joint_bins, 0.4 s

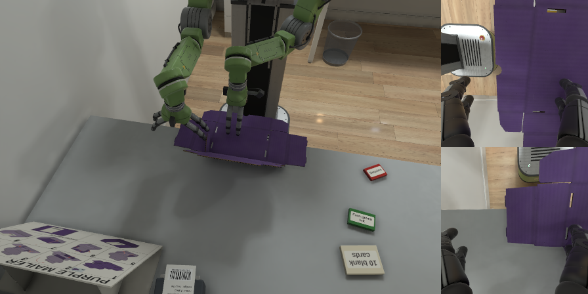R joints -1 8 42 48 126 134 41, 538 -210 855, -12 -8 -99, -1 100 -8, 126, tips 19 -95 132, 18 93 136, -18 94 135, -18 -91 137. L joints -34 0 21 86 50 -135 -96, 415 -27 828, 1 0 -100, 100 0 1, 126, tips 18 82 142, 18 -81 142, -18 -81 142, -18 82 142. Torso joints 753. Base. Camera 1117 85 1643, -55 -14 -82, -20 98 -3

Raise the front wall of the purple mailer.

124 101 150 158 126 135 127 255 128 126 128 128 132 125 128 133 125 128 121 125 113 86 140 160 133 122 147 255 128 133 125 128 123 125 128 123 125 128 133 125 128 128 128 128
